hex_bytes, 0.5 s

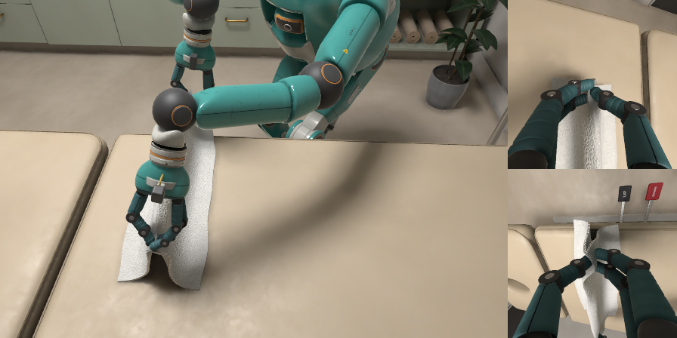R -157 607 784, -20 97 -12, 98 19 -6, 0, tips 0 -7 144, 12 10 144, -12 7 147. L -184 612 391, -23 84 -50, -97 -22 8, 0, tips 0 4 142, 12 -5 146, -12 -12 143. Camera 1379, -1 74 67, 100 1 0

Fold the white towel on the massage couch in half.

49C6CA5DEA357EA71DFFF800800800800800800800800800C218417005828DC5ADFFF8007F27FE80080C7FE80080E7FC
